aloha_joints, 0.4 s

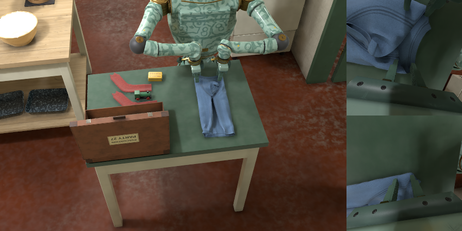R joints 96 29 -104 124 -131 88 161, 371 -65 26, 0 10 -100, -100 0 0, 32. L joints 83 30 -90 123 103 -103 35, 371 62 26, -1 -10 -100, -100 1 1, 33. Torso joints 252. Base. Camera 1894 -287 1542, -64 4 -77, 8 100 -2
[1.447, 0.522, -1.579, 2.152, 1.804, -1.792, 0.612, 0.30, 1.667, 0.505, -1.809, 2.163, -2.278, 1.536, 2.816, 0.29, 0.252, 0.000, 0.000, 0.000]

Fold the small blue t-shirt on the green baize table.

[1.439, 0.520, -1.582, 2.147, 1.792, -1.788, 0.609, 0.30, 1.660, 0.503, -1.812, 2.160, -2.285, 1.533, 2.818, 0.29, 0.252, 0.000, 0.000, 0.000]
